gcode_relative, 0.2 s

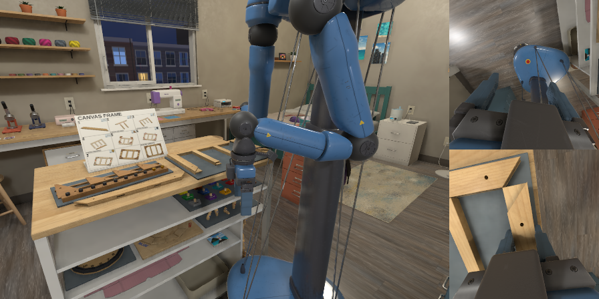R 84 -619 49, 10 -17 -98, -86 -51 0, 40. L 236 206 115, 0 0 -100, 0 -100 0, 94. Base. Camera 357 799 472, -11 -94 -31, -99 12 -1

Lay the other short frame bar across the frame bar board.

T1 G91 G1 X0.2 Y4.6 Z-17.5 A0.0 B0.0 C0.0 S0.0
